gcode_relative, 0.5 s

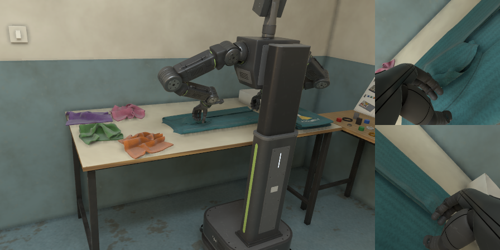R 378 -257 45, 0 0 -100, 100 3 0, 26, tips 13 20 104, 18 58 105, 3 59 105, -11 59 103, -23 60 92. L 265 218 55, 0 0 -100, -100 -4 0, 27, tips 13 -19 104, 18 -59 105, 3 -59 105, -10 -59 102, -23 -60 92. Base. Camera -1191 1063 658, 83 -43 -36, -44 -90 6

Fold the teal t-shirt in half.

T1 G91 G1 X-2.6 Y-0.5 Z10.7 A0.0 B0.0 C0.0 S26.0
T2 G91 G1 X-0.3 Y0.0 Z1.2
